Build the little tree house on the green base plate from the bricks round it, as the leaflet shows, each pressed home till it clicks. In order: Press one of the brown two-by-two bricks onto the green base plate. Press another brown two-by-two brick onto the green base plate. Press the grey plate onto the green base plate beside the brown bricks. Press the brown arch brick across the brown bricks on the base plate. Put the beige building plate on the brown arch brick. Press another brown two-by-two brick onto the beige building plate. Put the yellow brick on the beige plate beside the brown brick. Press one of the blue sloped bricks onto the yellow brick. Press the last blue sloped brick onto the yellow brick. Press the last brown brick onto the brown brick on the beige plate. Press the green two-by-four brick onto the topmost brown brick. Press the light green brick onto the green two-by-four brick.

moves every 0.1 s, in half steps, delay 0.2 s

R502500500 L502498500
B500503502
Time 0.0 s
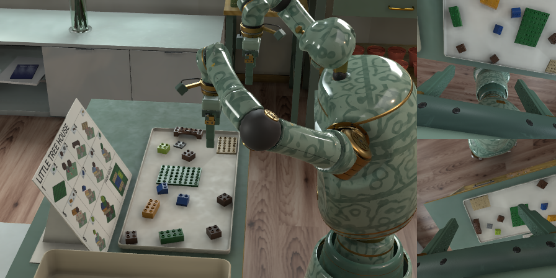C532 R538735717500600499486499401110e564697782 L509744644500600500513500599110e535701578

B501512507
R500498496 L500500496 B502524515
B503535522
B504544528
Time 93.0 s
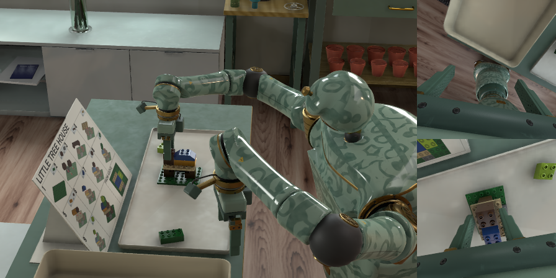C532 R477787689499600501512499599046e542742720 L517744538500600500482500598110e562700483

R505458428500490500500
R507480412500490498500
R505498406500488498500
R506510404500488500500
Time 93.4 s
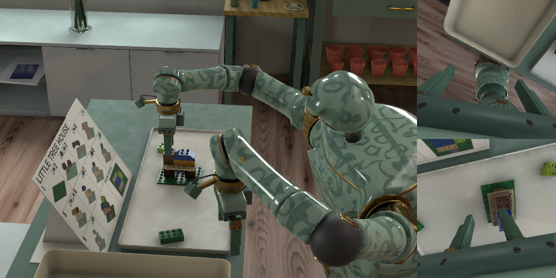C532 R477777677499600501505499600046e538738717 L517744538500600500482500598110e562700483

R506516404500490500500
R505520406498490500500
R505526408498488500500
R505528408498488500500
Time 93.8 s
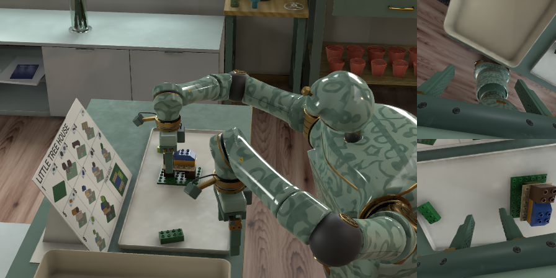C532 R479780656500600501497499600046e528739708 L517744538500600500482500598110e562700483

R505532408500488500500
R507534410500488502500
R507536412498490502500
R504538414498490500500
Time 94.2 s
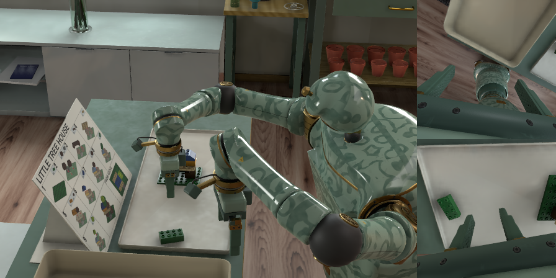C532 R480788633500600501486499599046e517745693 L517744538500600500482500598110e562700483

R504542420500490500500
R504540438500490500500
R503532458
R502518480498496502500
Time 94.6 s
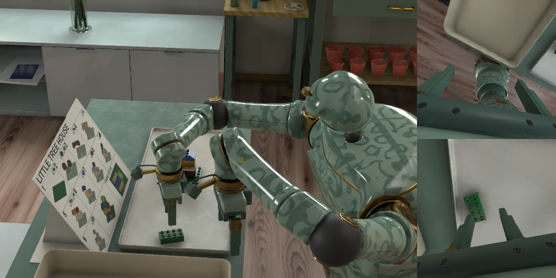C532 R481796617500600501480499598046e512749683 L517744538500600500482500598110e562700483

hold
hold
hold
R502506500
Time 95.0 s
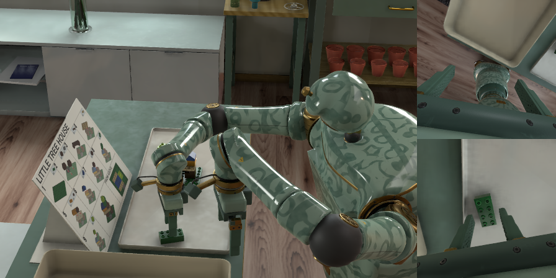C532 R481799613499600500477500597046e511752679 L517744538500600500482500598110e562700483

R502514498500502500500
R502522498
R502528498
R500522500
